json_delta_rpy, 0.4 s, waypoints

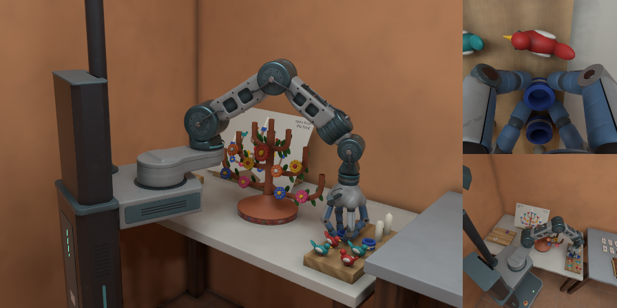R 489 -340 52, 0 0 -100, 45 89 0, 35, tips 0 -27 158, 26 0 157, 0 27 158, -28 0 157. Base. Camera -502 -1307 712, 50 81 -30, 85 -52 2

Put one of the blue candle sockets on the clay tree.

{"arm": {"position": {"x": 0.1, "y": 0.0, "z": 6.4}, "grip": 0.11, "thumb": {"thumb_x": 0.0, "thumb_y": 10.0, "thumb_z": -4.0}, "index": {"index_x": -11.0, "index_y": 0.0, "index_z": -5.0}, "middle": {"middle_x": 0.0, "middle_y": -14.0, "middle_z": -6.0}, "ring": {"ring_x": 14.0, "ring_y": 0.0, "ring_z": -6.0}}, "base": {"forward": 0.1, "left": 0.0, "turn_left": 0.0}}
